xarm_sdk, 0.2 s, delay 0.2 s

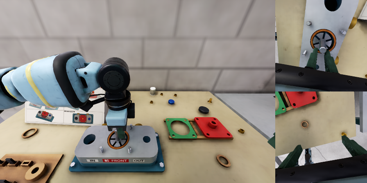R 370 -390 184, 0 -1 -100, -5 -100 1, 110. L 458 53 114, 0 0 -100, 100 1 0, 20. Base. Camera 236 0 408, 86 0 -51, 0 -100 0
right.set_servo_cartesian([370.3, -389.8, 183.8, 179.6, 0.1, -3.1])
right.set_gripper_position(850)
left.set_servo_cartesian([457.8, 52.9, 114.4, -179.9, 0.2, 90.3])
left.set_gripper_position(153)
base.move(0.0, 0.0, 0.0)

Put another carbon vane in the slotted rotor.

right.set_servo_cartesian([370.2, -389.8, 184.0, 179.6, 0.0, -3.1])
left.set_servo_cartesian([457.7, 72.3, 180.9, -179.9, 0.1, 90.3])
base.move(0.1, 0.0, 0.0)
